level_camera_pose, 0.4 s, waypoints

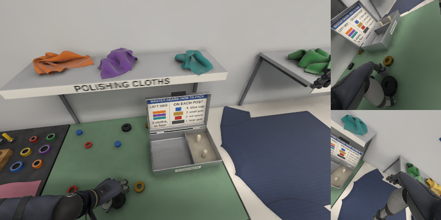R 435 230 295, 0 100 0, 0 0 100, 96, tips 15 -12 123, 21 106 124, 4 106 125, -13 107 122, -28 104 102. L -190 657 180, 1 100 0, -58 0 -81, 69, tips 15 -5 124, 24 -89 125, 6 -89 125, -10 -40 66, -21 -39 60. Head 0 43. Camera 678, 0 68 73, 100 0 0
R609557324500600500500500600096t500500500i500500500m500500500r500500500l500500500 L453664295501600500442500419069t500500500i500500500m500500500r500500500l500500500 E500500

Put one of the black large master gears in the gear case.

L453665295501600500442500419063t500494500i500505500m500505500
